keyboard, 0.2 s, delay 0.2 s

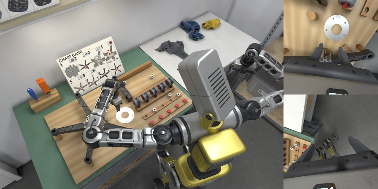R 577 867 747, 0 100 0, 96 0 -29, 110. L -167 972 606, 0 100 -1, 61 0 -79, 50. Base. Camera 1124, 0 81 58, 100 1 0

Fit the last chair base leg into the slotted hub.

L> d7 r1 w35 q17
